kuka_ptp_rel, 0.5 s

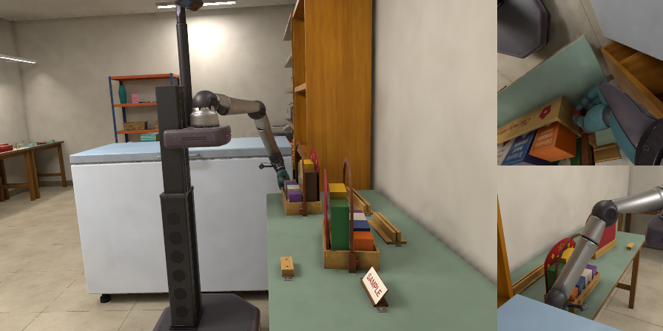R joints -53 97 13 45 128 -64 158, 423 341 36, 40 -86 -32, 0 35 -94, 1, tips 15 37 124, 16 61 126, 7 45 64, -10 42 58, -21 41 52. Torso joints 893. Base. Camera 387 -1607 523, -9 98 -17, 100 8 -5

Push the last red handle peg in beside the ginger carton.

PTP_REL {A1 0.35, A2 0.49, A3 0.11, A4 -1.32, A5 -0.02, A6 -0.39, A7 -0.94}
GRIP(0.2)
